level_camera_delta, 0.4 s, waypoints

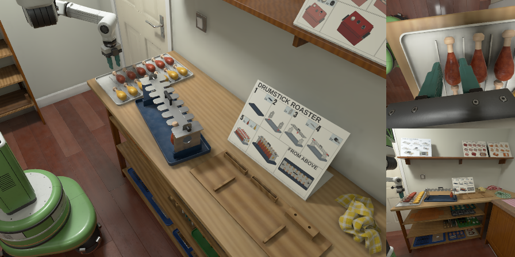R -430 917 1485, 0 100 0, 76 0 64, 33. Base. Camera 1905, 0 68 73, 100 0 0

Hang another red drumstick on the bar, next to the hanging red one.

R481520530501508500500 B500500500
